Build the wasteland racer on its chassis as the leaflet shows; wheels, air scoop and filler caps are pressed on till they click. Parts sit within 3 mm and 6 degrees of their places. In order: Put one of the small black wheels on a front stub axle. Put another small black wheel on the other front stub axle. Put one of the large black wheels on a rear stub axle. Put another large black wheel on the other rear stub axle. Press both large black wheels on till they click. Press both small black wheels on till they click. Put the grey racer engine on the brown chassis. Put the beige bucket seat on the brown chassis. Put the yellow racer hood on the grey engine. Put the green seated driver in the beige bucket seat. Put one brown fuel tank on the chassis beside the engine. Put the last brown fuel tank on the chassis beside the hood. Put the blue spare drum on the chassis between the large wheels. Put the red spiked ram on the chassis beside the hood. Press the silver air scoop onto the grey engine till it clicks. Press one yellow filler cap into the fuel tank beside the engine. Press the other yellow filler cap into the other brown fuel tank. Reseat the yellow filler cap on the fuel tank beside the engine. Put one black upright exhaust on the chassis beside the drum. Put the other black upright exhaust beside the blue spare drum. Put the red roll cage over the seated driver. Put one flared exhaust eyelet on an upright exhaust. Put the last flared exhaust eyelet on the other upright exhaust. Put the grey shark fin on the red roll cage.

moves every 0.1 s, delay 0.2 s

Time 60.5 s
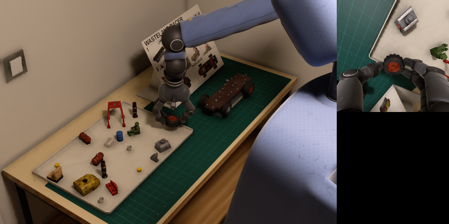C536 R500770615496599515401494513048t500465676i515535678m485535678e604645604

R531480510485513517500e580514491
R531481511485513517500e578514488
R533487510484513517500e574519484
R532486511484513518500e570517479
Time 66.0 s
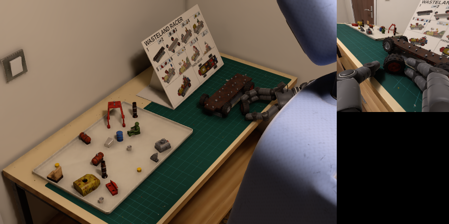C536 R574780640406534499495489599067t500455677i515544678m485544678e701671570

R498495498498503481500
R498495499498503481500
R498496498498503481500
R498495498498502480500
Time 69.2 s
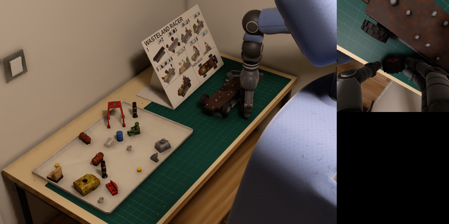C536 R572779640501600499511501599054t500461677i515538678m485537678e662657595

Rt500509497i500492498m500496498
Rt500514496i500488497m500492498
hold
Rt500514497i500484497m500493499
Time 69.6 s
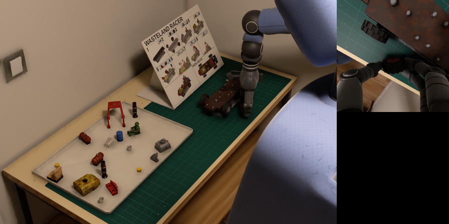C536 R571779640501600499511501599048t500464676i515538678m485532677e661657595

Ri500483497m500495499
R500496499t500513497i500482496
R500491499
R500483500500498500500
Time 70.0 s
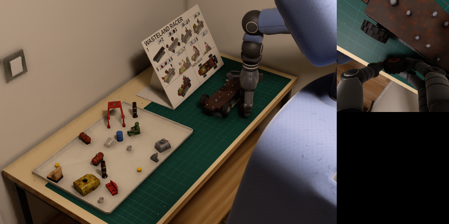C536 R571779640501600499511501599042t500467676i515539679m485523676e662657595

R497472504500491500500e496488502
R494462510500483500500e493483503
R489460517500472500500e486483506
R487464523500463500500e482486507
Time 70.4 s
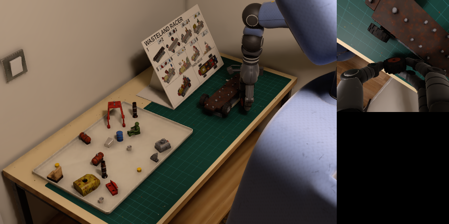C536 R571770642501600499502501600042t500467676i515539679m485523675e662655595

R485469527500459500500e475485508
R486478527500458500500e473488508
R486484527500457500500e471490508
R486487527500458500500e469490508
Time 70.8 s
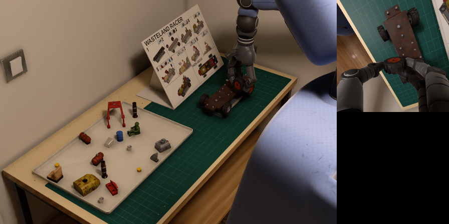C536 R565757652501600499451501587042t500467676i515539679m485523675e656647597

R485490527501458500500e465478507
R485493527501458501500e461470506
R486495527501457501500e462479505
R487497527501458500500e462491505
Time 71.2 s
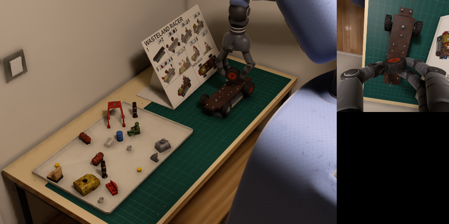C536 R559753666501600498406501535042t500467676i515539679m485523675e639636601

R488503527501459500500e461499505
R487507526501461501500e462508505
R488514526501460501500e461511504
R488521527502460500500
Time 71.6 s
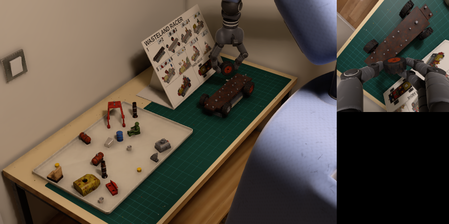C536 R554754679500600498403500475042t500467676i515539679m485523675e624634602

R492531522502468500500
R496539514501479500500e471537503
R503534506501489500500e486535503
R506523499
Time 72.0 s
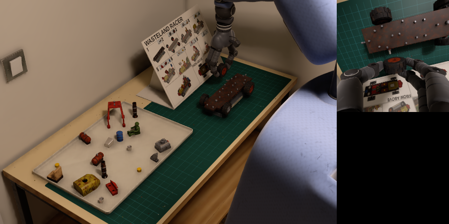C536 R550765688501600499423500436042t500467676i515539679m485523675e612638604

R505509496
R502503495
hold
hold
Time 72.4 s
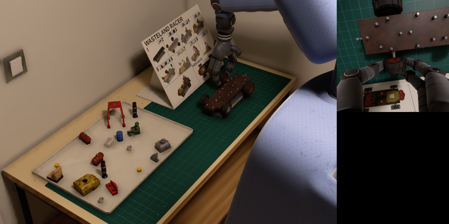C536 R552774689501600499427500431042t500467676i515539679m485523675e610646604

hold
hold
hold
hold
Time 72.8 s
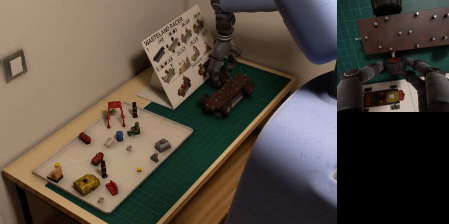C536 R551774689501600500427500432042t500467676i515539679m485523675e611647604

hold
R500497498
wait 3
R502498497501501501500
R504498496501502501500
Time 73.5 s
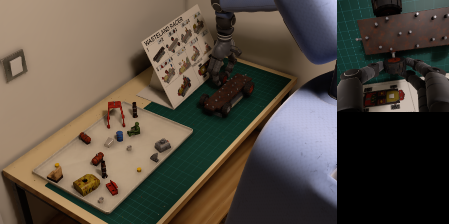C536 R552774689501600500427500432042t500467676i515539679m485523675e611646604

R506497495
R506497494
R505498494
R505498495
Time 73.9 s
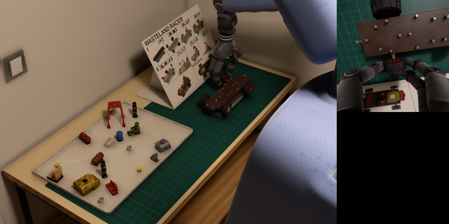C536 R553774688500600501426500433042t500467676i515539679m485523675e614646604

R504498496
hold
R501498497
hold
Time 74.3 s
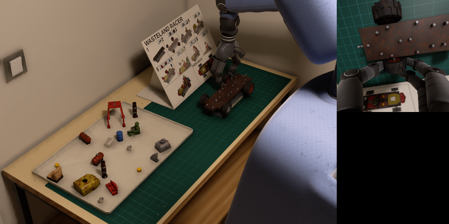C536 R555774686500600501426500433042t500467676i515539679m485523675e618646604

hold
Rt500509498i500485497
R501499498t500503499i500495499
Rt500499500i500501500m500501500
Rt500498500i500502500m500502500
Rt500497500i500503500m500504500
R501496498t500496500i500504500m500505500
R500488498t500490500i500508500m500516502
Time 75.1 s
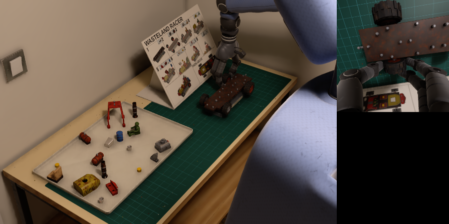C536 R555774686500600500426500433046t500465676i515542679m485524676e618646604

R500481498i500505499m500516502
R499484498i500501500m500514502
Ri500497500
hold
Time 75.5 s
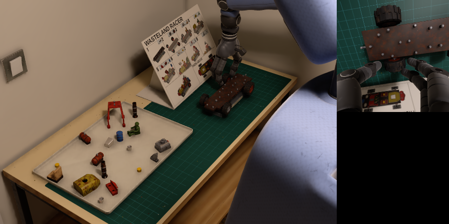C536 R556770686500600501426500433065t500456676i515548678m485539677e620643604

Rm500502500
hold
hold
R501491497500503500500t500491500i500508499m500509500
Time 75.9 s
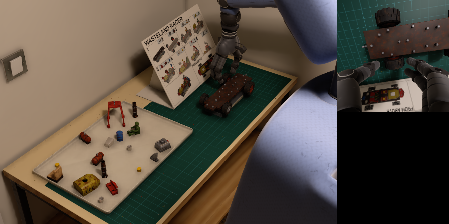C536 R555769686500600500426500433067t500455676i515545678m485543678e619643604

R502486496500507500500t500483500i500516499m500517500
R504485495500514500500t500476500i500524499m500524500
R506487494500520500500t500473500i500527500m500527500
R508489494500524500500t500475500i500521500m500521500
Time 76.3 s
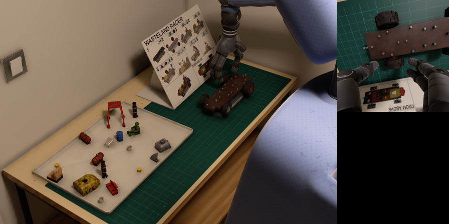C536 R556766685500600500421500438089t500443676i515555678m485554678e622642603

R507491493500526500500t500485500i500516500m500517500e504503499
R506492492499526499500t500492500i500509500
R507491492499526500500t500497500
R507491493500526500500
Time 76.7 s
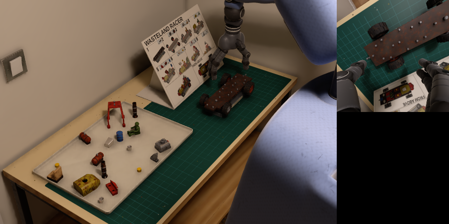C536 R558763683500600501405500470142t500416677i515581678m485581678e627642603

R508495492500526500500
R507495492500525500500
R507495492499525500500t500501500e504499500
R507496492499526500500e501494500
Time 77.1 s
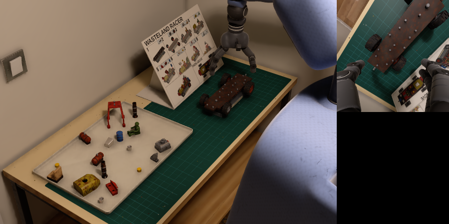C536 R561760681500600501400500504148t500414677i515584678m485584678e632643602

R507497492500526500500e501497500
R508501492500524499500e506506499
R507501493500520500500
R505505494500513500500
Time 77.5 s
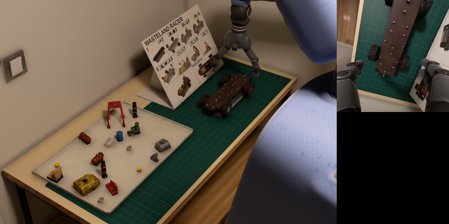C536 R564759678500600500409500541147t500415677i515584678m485584678e636641602

R503507496500506500500
R501505497
hold
hold
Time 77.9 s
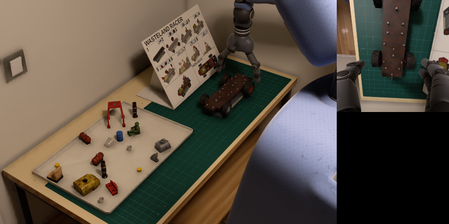C536 R566762676501600500419500559147t500415677i515584678m485584678e639643601

R500498498
hold
hold
R500503498
R499507498499500500500
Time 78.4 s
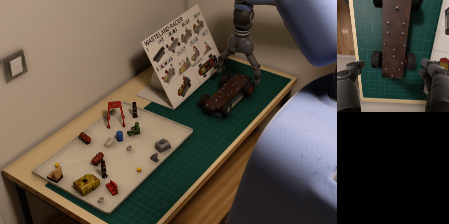C536 R567763676501600500419500559147t500415677i515584678m485584678e639644601

R499511498
R499512499
R500513498
R500513498
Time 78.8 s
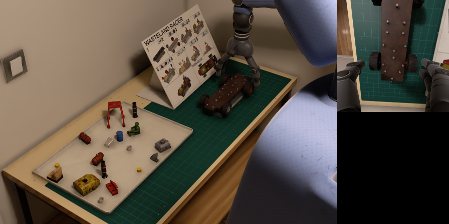C536 R566768676501600499419501559147t500415677i515584678m485584678e638646602

R500511498
R500507498
R500503498
hold
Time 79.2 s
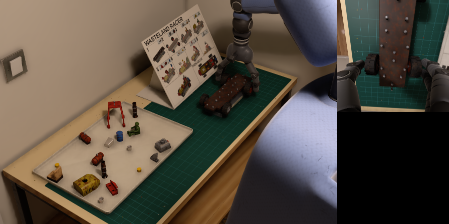C536 R566773676501600499419501559147t500415677i515584678m485584678e637649602

hold
hold
R500499499t500508500i500492500m500492500
Rt500512500i500488500m500489500
Rt500511500i500489500m500489500
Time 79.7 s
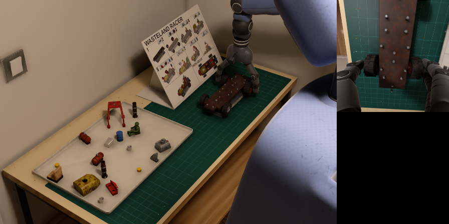C536 R566773676500600499419501559146t500415677i515584678m485584678e637649602

Rt500507500i500500499m500495500
Rt500497501i500498501m500499501
Rt500507503i500490502m500492502
R500498498t500518504i500481503m500482503
Rt500528503i500476503m500476503
